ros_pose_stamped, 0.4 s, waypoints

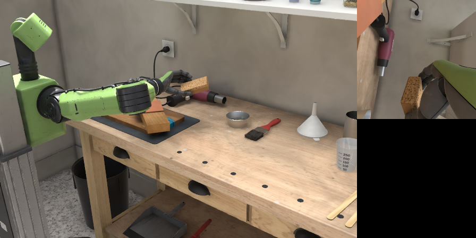R 520 -348 170, 73 -61 -33, 69 65 32, 63, tips 14 13 125, 21 97 126, 5 85 127, -12 86 121. Camera -652 -1380 739, 67 62 -41, 67 -74 -4
pose: {position: {x: 0.5198, y: -0.3477, z: 0.1705}, orientation: {x: 0.406, y: 0.707, z: -0.101, w: 0.571}}
gripper: {position: 0.0633}
thumb: {thumb_x: 0.0141, thumb_y: 0.0127, thumb_z: 0.1246}
index: {index_x: 0.0206, index_y: 0.0970, index_z: 0.1256}
middle: {middle_x: 0.0053, middle_y: 0.0850, middle_z: 0.1266}
ring: {ring_x: -0.0122, ring_y: 0.0858, ring_z: 0.1215}

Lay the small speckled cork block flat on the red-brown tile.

pose: {position: {x: 0.5171, y: -0.2816, z: 0.1523}, orientation: {x: 0.292, y: 0.793, z: -0.052, w: 0.533}}
gripper: {position: 0.0483}
thumb: {thumb_x: 0.0140, thumb_y: 0.0347, thumb_z: 0.1206}
index: {index_x: 0.0207, index_y: 0.0971, index_z: 0.1252}
middle: {middle_x: 0.0055, middle_y: 0.0639, middle_z: 0.1216}
ring: {ring_x: -0.0122, ring_y: 0.0856, ring_z: 0.1215}
